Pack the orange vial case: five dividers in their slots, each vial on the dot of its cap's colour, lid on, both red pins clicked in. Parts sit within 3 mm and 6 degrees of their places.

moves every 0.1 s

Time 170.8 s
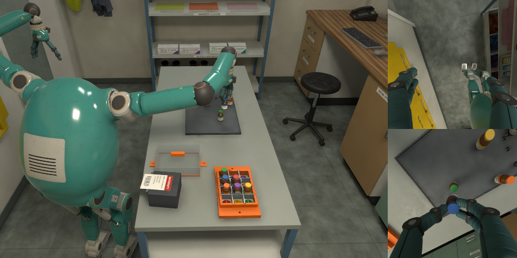C537 R539693561500600500549500587013t500484645i512515646m488513646e508647495 L306661622500600501597500476126t500575645i512426647m488426647e251628577

R501500447t500511496i500491497m500493498
R501500448e492518459
R501500448e488503460
R501500447498500500500t500510496e484497459
R501500448e483501462
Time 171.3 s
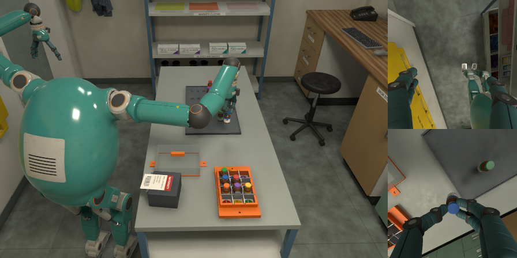C537 R540693536500600500549500587013t500484645i512515646m488513646e503656471 L306661622500600501597500476126t500575645i512426647m488426647e251628577

R501500448t500508497i500492498m500494498e482507464
R501500448i500492497e480503466
R501500448e478497467
R501500448t500507497i500493497m500495498e478499470
R501500447e478503473
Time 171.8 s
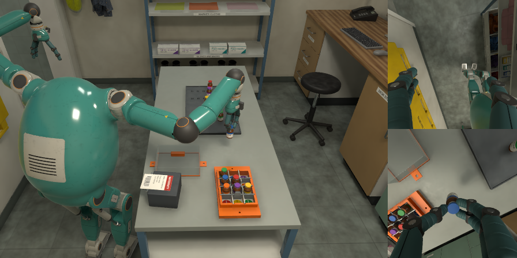C537 R540693508500600499549501587013t500484645i512515646m488513646e492657453 L306661622500600501597500476126t500575645i512426647m488426647e251628577

R502500447
R501500448t500508497
R501500448t500510496i500492497m500494497
R501501448m500493497
R501504449499500500500i500491497
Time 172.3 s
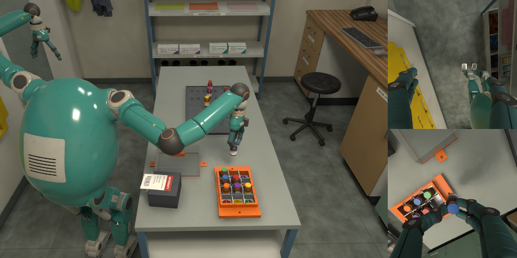C537 R541693476500600499549501587013t500484645i512515646m488513645e480660441 L306661622500600501597500476126t500575645i512426647m488426647e251629577

R501508457t500511496
R501513471t500509496i500492497m500494498
R500513485t500507497i500494498m500496499
R500507495
hold
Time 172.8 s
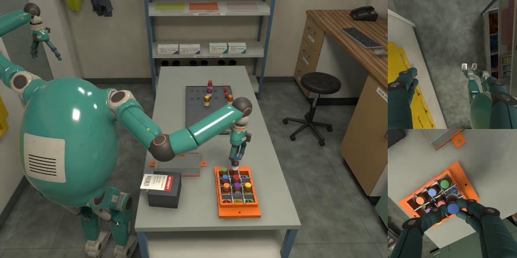C537 R541698462500600498549501587013t500484645i512515646m488513646e475662437 L306661622500600501597500476126t500575645i512426647m488426647e251629577

hold
R500508500501500500500
R500516500503500499500
R500523500503500499500
R500526500502500499500
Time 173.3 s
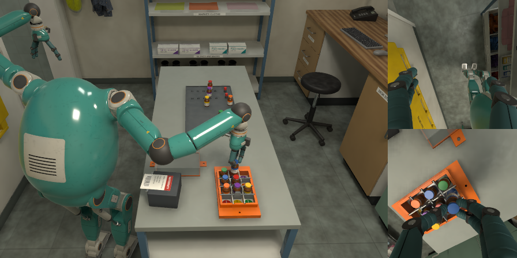C537 R541704463501600501549498587013t500484645i512515646m488513646e474666436 L306661622500600501597500476126t500575645i512426647m488426647e251629577

R500525500501500500500
R500520501
R500513500
R500508500
R500504500
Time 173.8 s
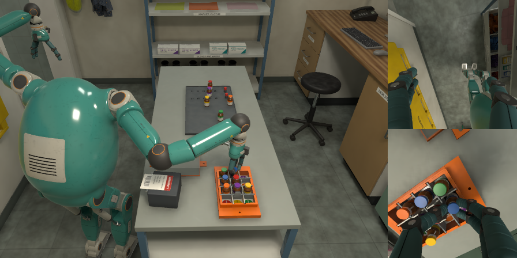C537 R541713463501600502549498587013t500484645i512515646m488513646e472671436 L306661622500600501597500476126t500575645i512426647m488426647e251629577

R500501500
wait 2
Rt500504499i500497499m500497499
Rt500501500i500499500m500499500
Rt500498500i500501500m500502500
Rt500497500i500503500m500503500
Rt500496500i500504500m500504500
Ri500504500m500504500
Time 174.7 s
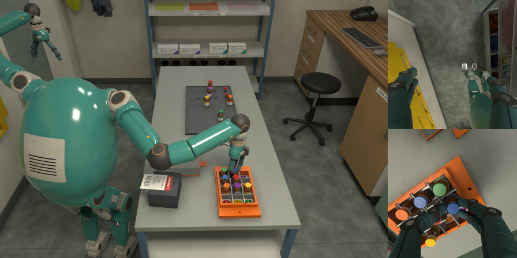C537 R541714463501600502549498587021t500480645i512519647m488517646e472671436 L306661622500600501597500476126t500575645i512426647m488426647e251629577

Ri500504500m500505500
Rt500498500
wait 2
Rm500501500
hold
R500495500
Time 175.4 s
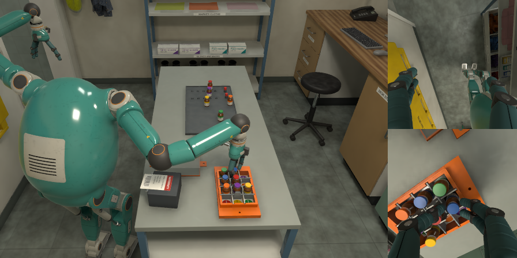C537 R541714463501600502549498587027t500478645i512522647m488521646e472671436 L306661622500600501597500476126t500575645i512426647m488426647e251629577

R500486500
R500478508
R499473523
R497476537500501500500
R497487547500503500500
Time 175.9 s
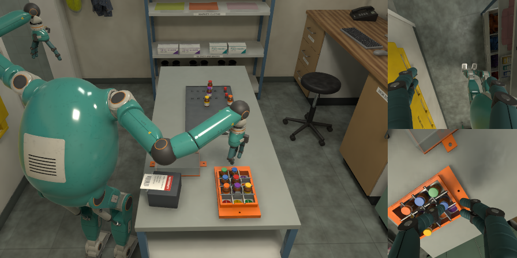C537 R541703471501600502549498587027t500477645i512522647m488522646e476666438 L306661622500600501597500476126t500575645i512426647m488426647e251629577

R497496553500504500500
R497499555500504501500
R497500555500504501500
R497500554500505500500
R497500554500505500500
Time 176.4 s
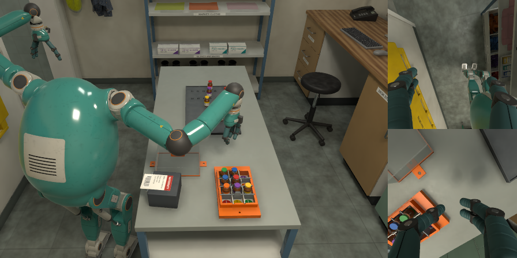C537 R539702500501600501556498583027t500477645i512522647m488522646e488665448 L306661622500600501597500476126t500575645i512426647m488426647e251629577

R497500554500505500500
R497500554500504501500
R497500554500504501500e522487533
R497500554500505500500e521484536
R497500554500505500500e519485538
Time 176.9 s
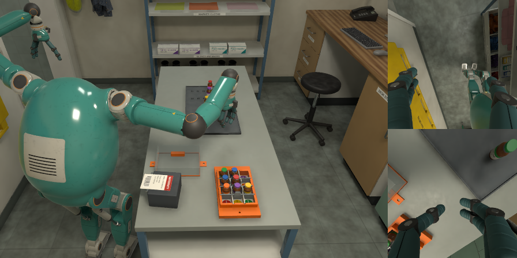C537 R537702530500600500563500578027t500477645i512522647m488522646e501659466 L306661622500600501597500476126t500575645i512426647m488426647e251628577

R497499554500504500500e517484541
R497500555500504500500e514481543
R497501554501504500500e511479545
R497503554501504500500
R497507545500503500500
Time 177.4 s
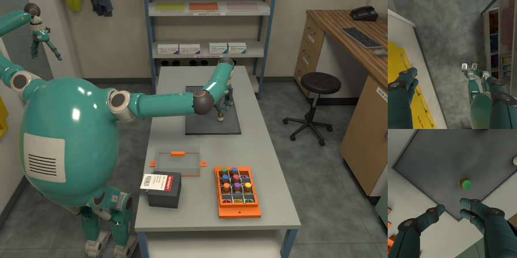C537 R536702556500600500568500573027t500477645i512522647m488522646e507648490 L306661622500600501597500475126t500575645i512426647m488426647e251628577

R498511533
R499511518
hold
R500501500
hold
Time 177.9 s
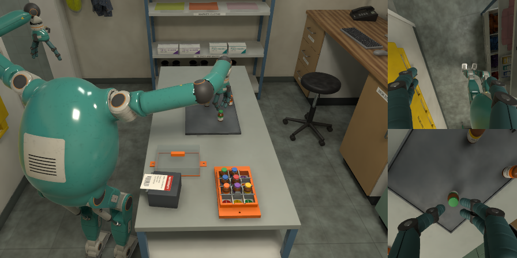C537 R535706568500600500570500572027t500477645i512522647m488522646e508644499 L306661622500600501597500476126t500575645i512426647m488426647e251628577

R500500500
R500505501
R500513501501500500500
R499517500
R499516499
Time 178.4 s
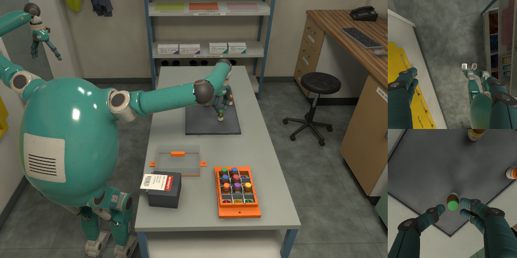C537 R535711568500600500570500572027t500477645i512522647m488522646e508644499 L306661622500600501597500476126t500575645i512426647m488426647e251628577

R500510500
R500504500
R500501500
hold
hold
Rt500504500i500495500m500496500
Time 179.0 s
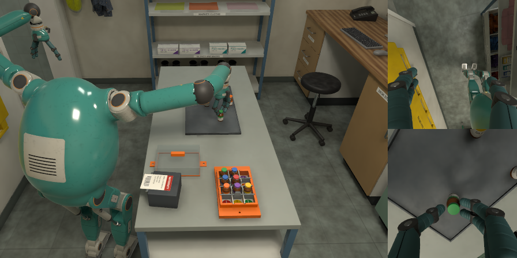C537 R535713568500600501570500572027t500477645i512522647m488522646e508645499 L306661622500600501597500476126t500575645i512426647m488426647e251628577

hold
Rt500504500i500495500
Rt500504501i500496500m500496501
Rt500501500i500499500m500500501
Rt500505498i500495498m500496499
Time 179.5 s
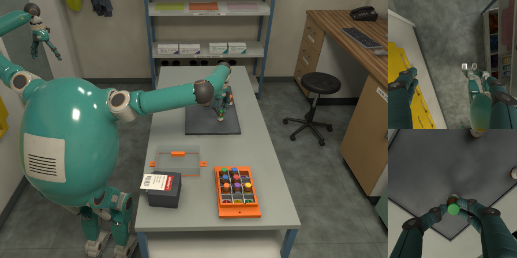C537 R535713568500600501570500572017t500483645i512516647m488517647e508645499 L306661622500600501597500476126t500575645i512426647m488426647e251628577

Rt500509496i500492497m500493497
Rt500510496i500491497m500492497
hold
Rt500509497
Rt500510497m500493498
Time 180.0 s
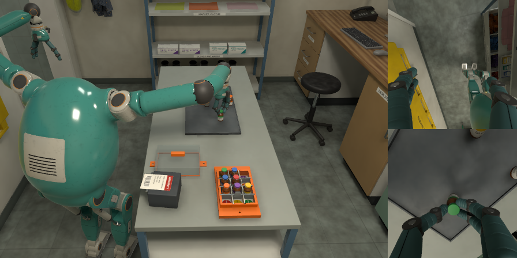C537 R535713568500600501570500572013t500484645i512514646m488515646e508645499 L306661622500600501597500476126t500575645i512426647m488426647e251628577

Rt500510496i500492497
Ri500491497
R500495500t500510496m500492497
R500486500
R500474500
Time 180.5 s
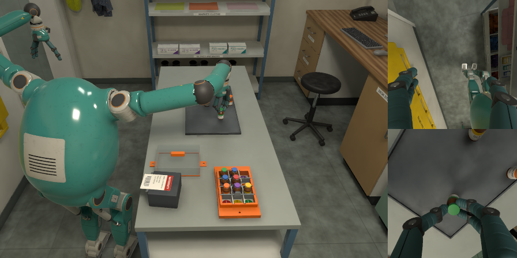C537 R535709568500600501570500572013t500485645i512515646m488515646e508645498 L306661622500600501597500476126t500575645i512426647m488426647e251628577

R500462498
R502459488
R504466471e499509476
R505479457500501500500e498515466
R506491450499503500500
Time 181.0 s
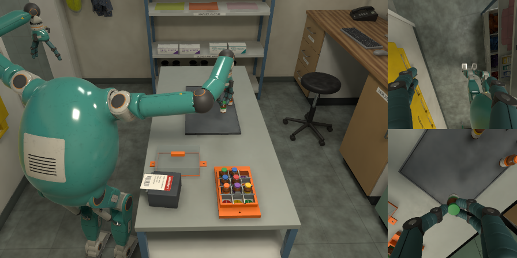C537 R537693555500600501571499571013t500485645i512514646m488515646e507649489 L306661622500600501597500476126t500575645i512426647m488426647e251628577

R506499449499503500500
R506501449499503500500e490515462
R507500448499503500500e487507463
R507500447499503500500e485505464
R506500448500503501500e482501464
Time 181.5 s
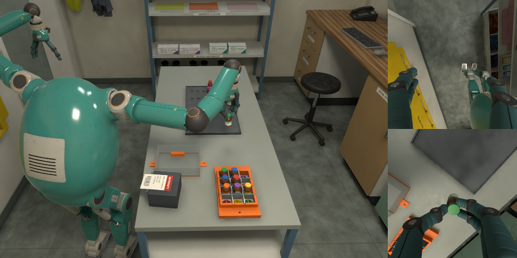C537 R540693527500600500575500566013t500485645i512514646m488515646e502656469 L306661622500600501597500476126t500575645i512426647m488426647e251628577

R506500449500503501500e481499467
R506500449499503500500e482503471
R507500448499503500500e482506473
R507500448500503500500e482505475
R507501448499503500500
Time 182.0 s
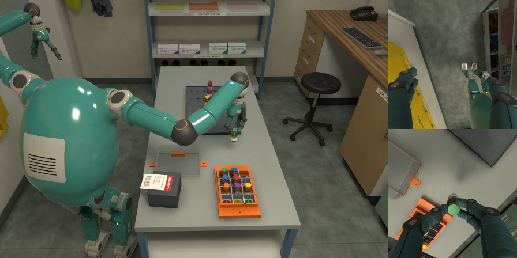C537 R544693499500600501578500562013t500485645i512514646m488515646e492658452 L306661622500600501597500476126t500575645i512426647m488426647e251628577

R506500449499503500500
R506500449500503500500
R506500449500503500500
R507500448499504500500
R507500448499504500500
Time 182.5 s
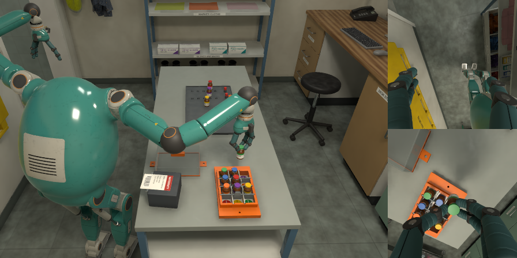C537 R547693471499600500582501557013t500485645i512514646m488515646e483659443 L306661622500600501597500476126t500575645i512426647m488426647e251628577

R506500449500503500500
R506500449500503499500
R507500448499503499500
R507502448499503500500
R507504450499502500500
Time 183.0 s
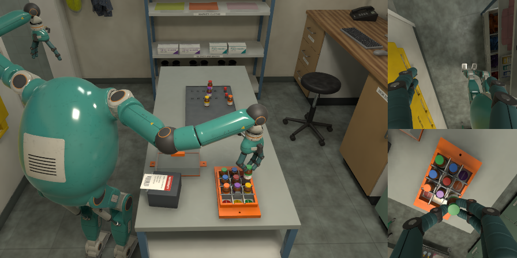C537 R550693443499600500585501552013t500485645i512514646m488515646e479657440 L306661622500600501597500476126t500575645i512426647m488426647e251628577

R505508458
R503513472499501500500
R502512485
hold
R500501499
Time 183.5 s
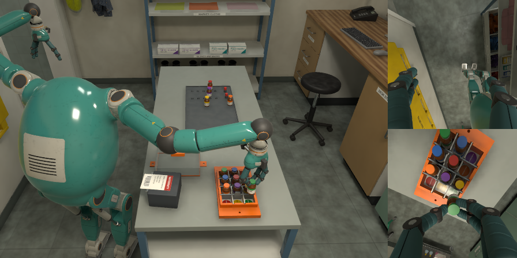C537 R552698432499600500586501552013t500485645i512514646m488515646e480657441 L306661622500600501597500476126t500575645i512426647m488426647e251628577

R500500500
hold
R500504500
R499512500
R499520499501500499500
R500526499
